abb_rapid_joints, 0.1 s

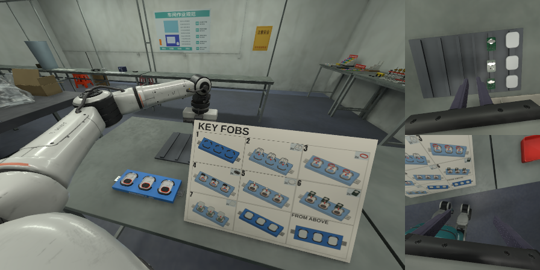R joints 130 51 -87 119 -50 106 -106, 300 -200 1072, 0 0 -100, 0 -100 0, 128. L joints 94 45 -89 77 -87 95 54, 543 305 884, -1 0 -100, 37 -93 0, 24. Torso joints 276. Base. Camera 145 47 1263, 70 44 -57, 53 -85 0
T_ROB_R: MoveAbsJ [130.3,51.3,-87.2,119.3,-50.1,105.9,-105.5], vmax, fine, tool0;
T_ROB_R: g_MoveTo 128.0;
T_ROB_L: MoveAbsJ [94.5,45.1,-89.3,77.0,-87.4,95.0,53.7], vmax, fine, tool0;
T_ROB_L: g_MoveTo 23.7;
Set_torso [275.5];
Set_base [0.0,0.0,0.0];

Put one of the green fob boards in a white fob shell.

T_ROB_L: MoveAbsJ [94.0,35.4,-89.3,65.3,-88.3,94.4,49.6], vmax, fine, tool0;
Set_base [0.2,0.0,0.0];
